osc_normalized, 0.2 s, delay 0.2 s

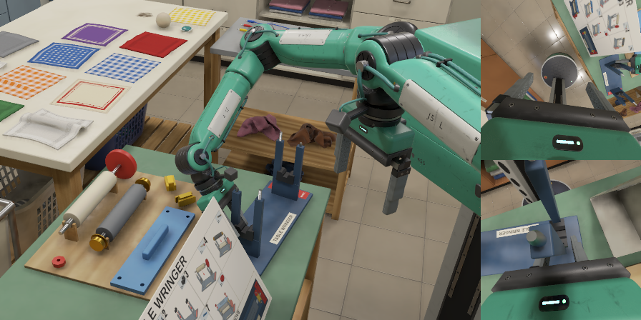R 405 -349 86, -36 51 -78, 82 58 0, 40. L 421 56 492, 0 0 -100, 0 -100 0, 110. Base. Camera 952 572 999, -42 -72 -55, -87 48 4

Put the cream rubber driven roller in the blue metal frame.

[0.113, -0.122, 0.023, -0.081, -0.029, -0.150, -0.28, 0.000, 0.000, 0.000, 0.000, 0.000, 0.000, -1.00, 0.000, 0.000, 0.000]
